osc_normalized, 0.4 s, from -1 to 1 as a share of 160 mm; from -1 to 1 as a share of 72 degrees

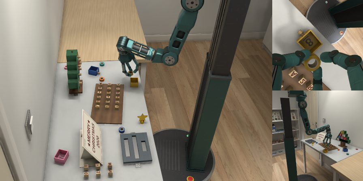R 357 -84 112, -35 2 -94, -44 88 18, 26, tips 0 -24 152, 13 7 149, -21 12 152. Base. Camera 243 1410 1228, 4 -76 -64, -100 -9 4

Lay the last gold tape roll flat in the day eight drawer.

[-0.051, -0.077, -0.084, 0.000, -0.002, -0.061, 0.85, 0.000, 0.000, 0.000, 0.000, 0.000, 0.000, 0.000, 0.000, 0.000, 0.000, 0.000, 0.000]
